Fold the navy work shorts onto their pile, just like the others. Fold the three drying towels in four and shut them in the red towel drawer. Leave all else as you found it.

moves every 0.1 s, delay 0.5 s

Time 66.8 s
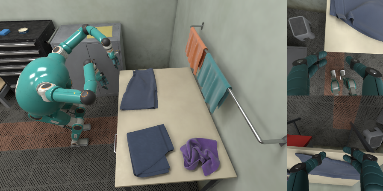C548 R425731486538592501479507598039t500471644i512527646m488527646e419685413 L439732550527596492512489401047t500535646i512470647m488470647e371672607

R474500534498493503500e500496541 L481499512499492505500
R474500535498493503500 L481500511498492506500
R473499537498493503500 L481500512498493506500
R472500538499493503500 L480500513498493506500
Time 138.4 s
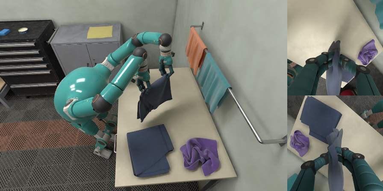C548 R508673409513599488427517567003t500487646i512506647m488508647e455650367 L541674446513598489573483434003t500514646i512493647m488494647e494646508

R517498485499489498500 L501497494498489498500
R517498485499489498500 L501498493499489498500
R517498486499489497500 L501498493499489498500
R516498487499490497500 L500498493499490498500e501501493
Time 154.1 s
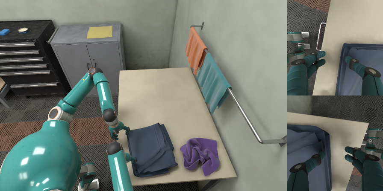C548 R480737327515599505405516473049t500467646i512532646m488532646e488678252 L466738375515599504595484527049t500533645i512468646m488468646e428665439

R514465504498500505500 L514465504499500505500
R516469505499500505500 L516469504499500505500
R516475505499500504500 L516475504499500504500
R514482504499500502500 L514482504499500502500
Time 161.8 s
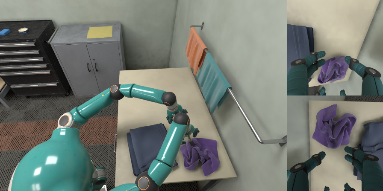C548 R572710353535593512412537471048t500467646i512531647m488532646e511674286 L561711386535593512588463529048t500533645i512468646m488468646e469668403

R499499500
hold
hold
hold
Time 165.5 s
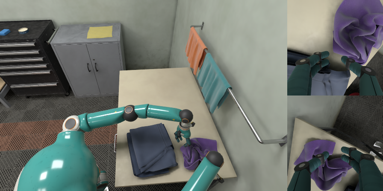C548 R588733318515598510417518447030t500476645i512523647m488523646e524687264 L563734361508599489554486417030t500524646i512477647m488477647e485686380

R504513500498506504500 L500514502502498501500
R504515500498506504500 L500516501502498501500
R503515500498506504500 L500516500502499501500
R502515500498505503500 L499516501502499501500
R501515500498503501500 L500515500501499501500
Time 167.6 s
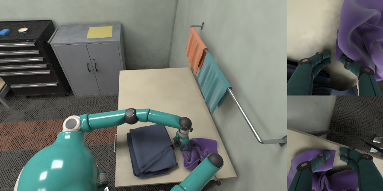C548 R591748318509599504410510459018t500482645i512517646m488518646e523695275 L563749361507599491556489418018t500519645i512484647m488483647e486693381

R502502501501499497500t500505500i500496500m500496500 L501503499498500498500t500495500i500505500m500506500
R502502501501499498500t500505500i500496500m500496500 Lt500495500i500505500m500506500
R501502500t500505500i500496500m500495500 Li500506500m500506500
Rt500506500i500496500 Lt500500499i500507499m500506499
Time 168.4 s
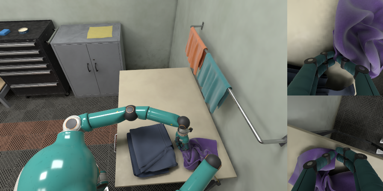C548 R593748319516598508411518458000t500492646i512508646m488510647e524695269 L564749359511598485556482419001t500511646i512491648m488494647e485693386

Rt500511495i500495497m500492496 Lt500476487i500519490m500514492
Rt500519490i500489493m500485493
Rt500524486i500485491m500480491
Ri500486492
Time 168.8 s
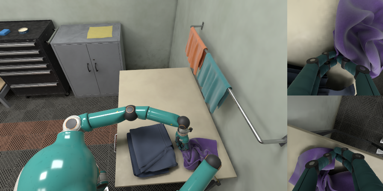C548 R593748319516598508411518458000t500493646i512503647m488507647e524695269 L564749359511598485556482419000t500509645i512494647m488501645e485693386

Rt500517489m500487493
hold
R501498501 L500501500
R501495501 L500498500
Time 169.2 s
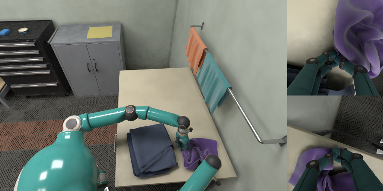C548 R593748319516598508411518458000t500501643i512501645m488500644e524695269 L564749359511598485556482419000t500507644i512496646m488503644e485693386

R501490500 L500493501t500481489
R500487500 L500489501
R500486500 L500486500
R500486500 L500485499
R500487500 L500487499
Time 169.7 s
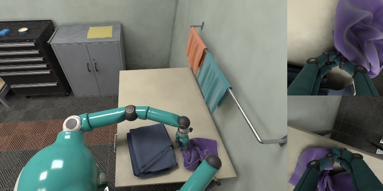C548 R593747319516598508411518458000t500501643i512501645m488500644e524695269 L564748359511598486556482419000t500506644i512497646m488503644e485693386

R500489500t500503498i500497498m500498499 L500489500
R500491500 L500491500499500500500
R500493500t500505497i500495498m500496498 L500493500
Rt500507496i500494497m500494497 L500496500
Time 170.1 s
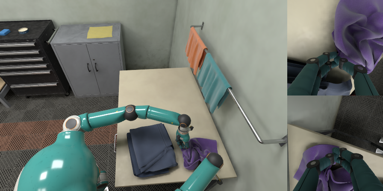C548 R593742319516598508411518458000t500501643i512501645m488500644e524692270 L564743360510598486556482419000t500506644i512497646m488503644e485690384

R500499500t500502498i500497499m500498499
Rt500497501i500501501m500502501
Rt500496501i500503501m500504501
hold
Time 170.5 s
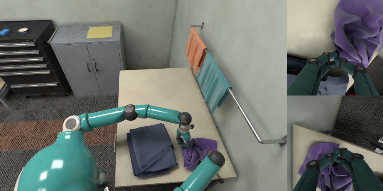C548 R593738319516598508411518458000t500500643i512502645m488501645e523690271 L564739360510598485556482419000t500506644i512497646m488503644e485688384

Rm500503501
R500500500500501500500t500497501
R500501500500504500500t500492501i500506501m500507502e499497499
R500501500501508500500t500484502i500514502m500515503
R501501500503513500500t500479502i500517502m500518502
R501502501504516500500t500483501i500516501m500517501
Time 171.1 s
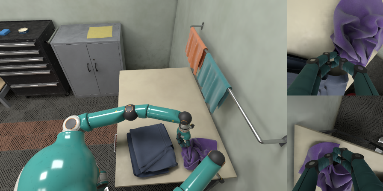C548 R593737319516598508411518458000t500499643i512503645m488502645e523690271 L564739359510598485556482419000t500506644i512497646m488503644e485688383

R501502502504518500500m500509500
R501502502503518500500t500497501i500505500
R501502501503518500500i500501500m500501500
R501501501504518500500
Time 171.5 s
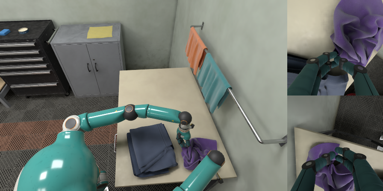C548 R593738319517598508406519472017t500482645i512516647m488516647e523690271 L564739359510598485556482419000t500506644i512497646m488503644e485688383

R501501501504518501500m500499500
R501501502504518501500t500501500i500499500
R500502502504518500500
R500502501504518500500t500501500
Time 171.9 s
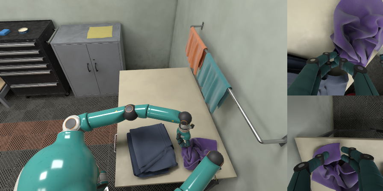C548 R594738320520598508402520499029t500476645i512523647m488523647e523690270 L564739359510598485556482419000t500506644i512497646m488503644e485688383

R501502501503518500500e499498499
R501501501503518500500
R501501502504518500500
R501501501504518500500
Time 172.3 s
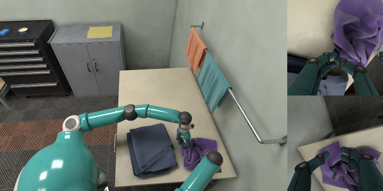C548 R594739320521597509405519524028t500477645i512522647m488522647e524691269 L564739360510598485556482419000t500506644i512497646m488503644e485688383

R501502501503518500500 L500500500
R501501501503518500500
R501502502504518501500
R501502502504517501500
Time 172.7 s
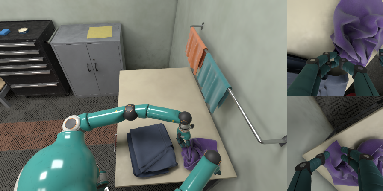C548 R594740321524597508415517549027t500478645i512522647m488522647e524690268 L564739360510598485556482419000t500506644i512497646m488503644e485688383

R501502501504518500500
R501501501503518500500
R500501501503518500500e499497502
R500502502504518500500
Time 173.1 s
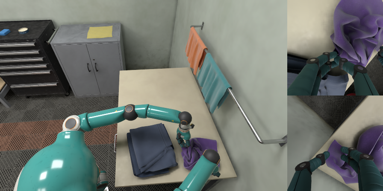C548 R595740321525597507431513571027t500478645i512522647m488522647e524691269 L564739360510598485556482419000t500506644i512497646m488503644e485688383

R501501501504518500500
R501502502504517500500
R501502502503518500500
R501502501503518500500
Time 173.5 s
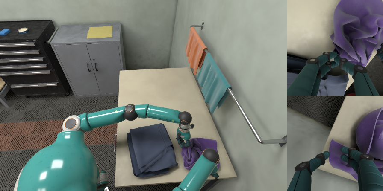C548 R595741322526596505452509587027t500478645i512522647m488522647e523691270 L564739359510598485556482419000t500506644i512497646m488503644e485688383

R501501502504518500500
R501501502504518500500
R501501501504518501500
R501501501503517501500
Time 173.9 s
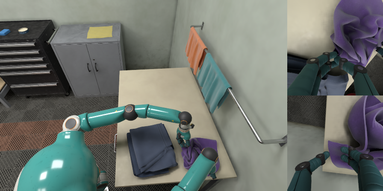C548 R595742322527596503477504597027t500478645i512522647m488522647e523691272 L564739360510598485556482419000t500506644i512497646m488503644e485688383

R501502501503516500500
R501502502503515500500
R501501501502512500500
R500501501502509500500
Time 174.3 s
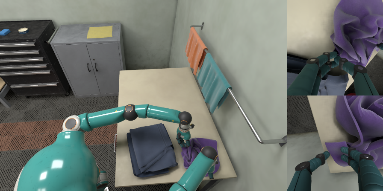C548 R596742323527596501507497600027t500478645i512522647m488522647e523692274 L564739360510598485556482419000t500506644i512497646m488503644e485688383

R500504500
R501508499
R500509500
R500509501
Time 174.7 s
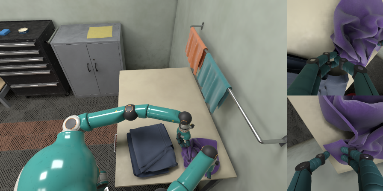C548 R596743324527596499526494596027t500478645i512522647m488522647e522693278 L564739359510598485556482419000t500506644i512497646m488503644e485688383

R500508500i500499499
R500507500
R500507499
R500507499i500501501
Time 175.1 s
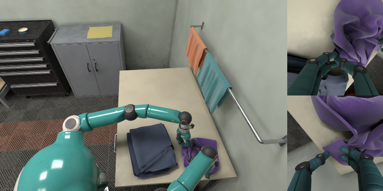C548 R596745324527596499529492595027t500478645i512521647m488522647e522694277 L564739359510598485556482419000t500506644i512497646m488503644e485688383

Re500499501
Ri500501502
hold
hold
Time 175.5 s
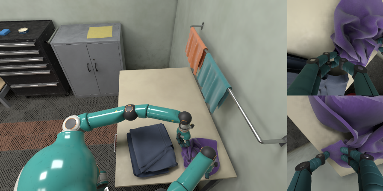C548 R596747324528596500529492595026t500478645i512520645m488522647e523695277 L564739360510598485556482419000t500506644i512497646m488503644e485688383

R500506499501500500500i500502502
R500506499503501500500
R500506498505501501500
R500505499505500501500i500503502
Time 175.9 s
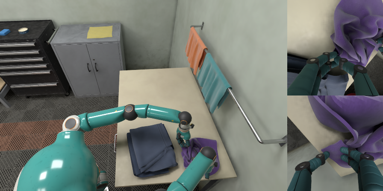C548 R596747324528596500529491595026t500478645i512520646m488522647e522694277 L564739360510598485556482419000t500506644i512497646m488503644e485688383

hold
Ri500503502
Ri500504502
hold
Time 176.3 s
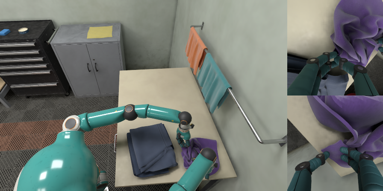C548 R596747324528596505530486594026t500478645i512520646m488521647e523694273 L564739359510598485556482419000t500506644i512497646m488503644e485688383

Rt500504500i500497501m500495499
Rt500505500i500495500m500494499
R501504502t500505500i500495500m500494500
R501504502t500505500i500494500m500495500
R501504502t500505500m500495500
R501504502t500505500i500495500m500495500
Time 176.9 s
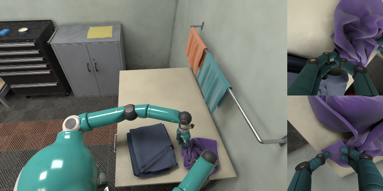C548 R596747324528596508530484594025t500479645i512520647m488521647e524694271 L564738359510598485556482419000t500506644i512497646m488503644e485688383

Rt500505500i500495500m500495500
R501504501t500505500i500495500m500495500
R501504502t500505500i500501500m500495500
Rt500505500m500495500
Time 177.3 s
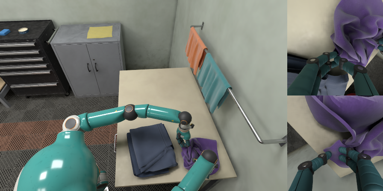C548 R597747325528596508530484594014t500484645i512515647m488515647e523694272 L564739360510598485556482419000t500506644i512497646m488503644e485688383

R500504501t500505500m500495500
R500504501t500505500m500494500
Rt500506500m500494500
Rt500509495i500495499m500493496
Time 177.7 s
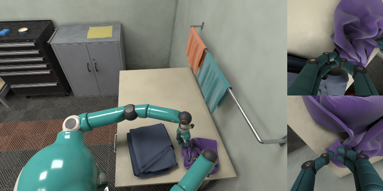C548 R597746326528596508530484594003t500490646i512511646m488509647e523694274 L564739360510598485556482419000t500506644i512497646m488503644e485688383

Rt500518489i500487496m500486492
Rt500524484i500482493m500482489
Rt500523486m500483491
Rt500522487
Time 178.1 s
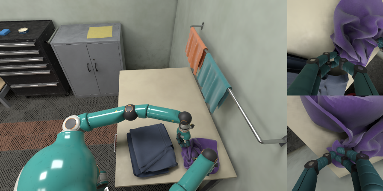C548 R597747326528596507530484594000t500494646i512512645m488504647e523695275 L564739359510598485556482419000t500506644i512497646m488503644e485688383

hold
R500503500
R499500500
R498495500
R496490500
R495485499
R494483499
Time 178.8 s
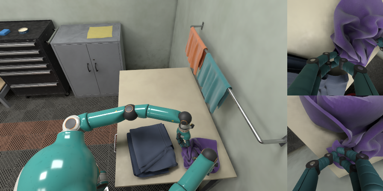C548 R597747326528596507530484594000t500498645i512511645m488500645e523695275 L564739359510598485556482419000t500506644i512497646m488503644e485688383

R495483499
R495484500
R495486500
R496489500
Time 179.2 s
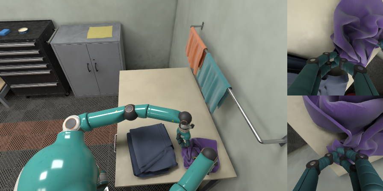C548 R596743326527596507530485594000t500499644i512511646m488500646e523692273 L564739360510598485556482419000t500506644i512497646m488503644e485688383

R498492499
R499496500
hold
hold
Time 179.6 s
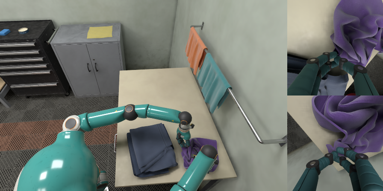C548 R593736326528596507530484594000t500499644i512511646m488500646e523689271 L564739360510598485556482419000t500506644i512497646m488503644e485688383

hold
R497494500500499498500 L501494503502502498500
R495487500499499497500 L501486507503504495500
R492479499499498495500e500486488 L502478511505505493500
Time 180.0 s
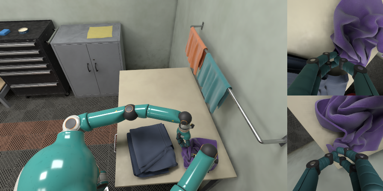C548 R593734326527596507530484594000t500499644i512511646m488500646e523688271 L564739360510598485556482419000t500506644i512497646m488503644e485688383

R490475500498497495500e497484486 L503474514506506491500
R489473500498497494500e498483489 L503472514506507491500
R490473500498497494500e497484490 L503472514506507491500
R491473499498497494500 L503472514506506490500
R491473500498497494500 L502472515506506490500
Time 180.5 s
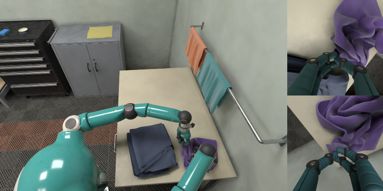C548 R591730326530595507528484595000t500499644i512511646m488500646e523685267 L564735362514598487552482417000t500506644i512497646m488503644e484685387

R492474500498497494500 L502472515506507491500
R493473501498497495500 L503472515506507491500
R493474500498498495500 L502472514506506492500
R493473500499498495500 L502472515505505493500
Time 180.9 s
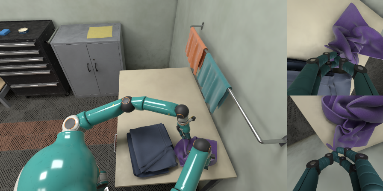C548 R587717326540592506522485596000t500499644i512511646m488500646e522678262 L566721369528596495540484410000t500506644i512497646m488503644e480677394

R494474500499498495500 L502472515504504494500
R494474500498497495500 L502472515504504494500
R494475500498497496500e494485499 L501472515504504494500e491486505
R494474500499498496500 L500472515504504494500
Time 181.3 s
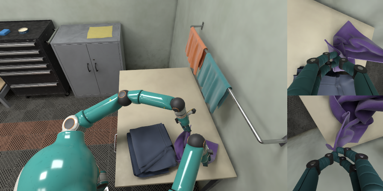C548 R584707326546589505517486597000t500499644i512510646m488500646e520673260 L568711374539592500530487406000t500506644i512497646m488503644e475672400

R494474500499498495500 L500472515504504494500
R495475500498498495500 L500472515504504494500
R496474500498498495500 L500472516504504494500
R495475501499498495500 L500472516504504494500
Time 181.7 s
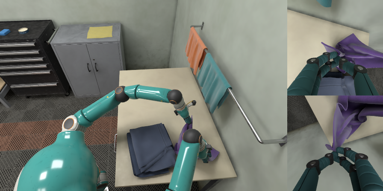C548 R581696326553585505512487598000t500499644i512510646m488500646e518667259 L569699381547588503523491403000t500506644i512498646m488503644e472667402

R495475501499498495500 L499472515504504494500
R497475500498498496500 L499472515504504494500
R497477500498498496500 L499474515504504494500
R497480500499498496500t500507495i500496498m500493496 L499478513503504495500
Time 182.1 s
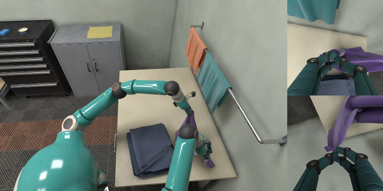C548 R579684326558581505509488599000t500501643i512506644m488500646e516662260 L569686387555583505516495401000t500506644i512498646m488503644e468662404

R498485500499498497500 L499483509502503496500
R499489500499499498500i500495498 L499487507502502497500
R500494501e496496500 L499493504
R500498500500500499500t500502498i500500501m500498498e497496499
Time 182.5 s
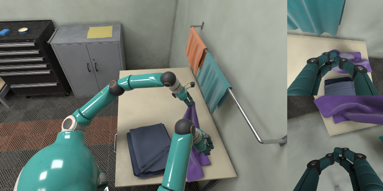C548 R578673326563577505505490599000t500501643i512505644m488500646e513658260 L569674394562578506510500400000t500506644i512498646m488503644e465659406

Rt500497500i500504501m500502500
Rt500497500i500504501
Rt500497500m500502501
hold
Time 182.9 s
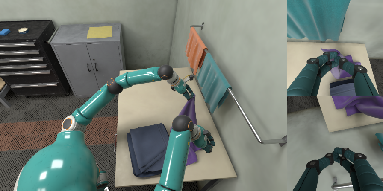C548 R577667326566575505502491600000t500500643i512506644m488501646e512656261 L568667398567574506506503400000t500506644i512498646m488503644e464658407

hold
Ri500500501
Rt500498500m500503501
Ri500499500
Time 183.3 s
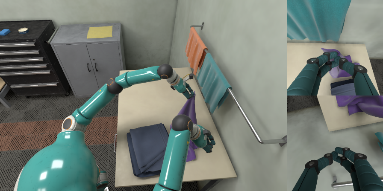C548 R577667326567574505502491600000t500497643i512509645m488502645e512656261 L568667398567574506506503400000t500506644i512498646m488503644e464658406

hold
hold
Rt500498501
hold
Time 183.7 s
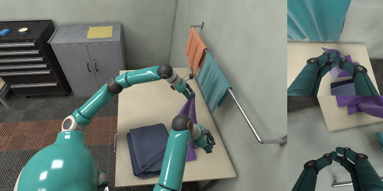C548 R577667326567574505502491600000t500497643i512510646m488502645e512656261 L568667398567574506506503400000t500506644i512498646m488503644e464658406

Rm500504502
hold
hold
Rt500501499i500498499m500500499
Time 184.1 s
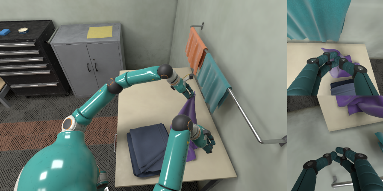C548 R577667326567574505502491600000t500496643i512509646m488502645e512656261 L568667398567574506506503400000t500506644i512498646m488503644e464658406

Rt500509495i500492497m500493496
Rt500517489i500486493m500486492
hold
Rt500507496i500494498m500493497
Rt500500501i500500501m500498499
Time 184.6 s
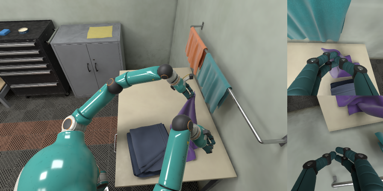C548 R577667326567574505502491600000t500495643i512508645m488505646e512656261 L568667398567574506506503400000t500506644i512498646m488503644e464658406

Rt500494503i500505502m500503502
Rt500491503i500500502m500506502
Rm500505502
Rt500494502i500497501
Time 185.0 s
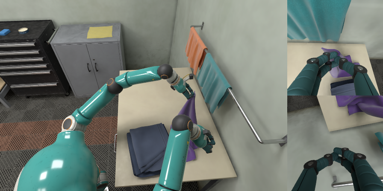C548 R577667326567574505502491600000t500499640i512504644m488503645e512656261 L568667398567574506506503400000t500506644i512498646m488503644e464658406

Rm500500501
Rm500499500
Rt500500501m500498500
Rt500496500m500499499
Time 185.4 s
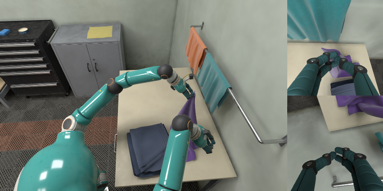C548 R577667326567574505502491600000t500492643i512506646m488507647e512656261 L568667398567574506506503400000t500506644i512498646m488503644e464658407

Rt500505497i500493497m500492496
Rt500514492i500487493m500486493
Rt500520489i500483491m500483491
Rt500514493i500489494m500489495
Rt500506497i500494497m500496498
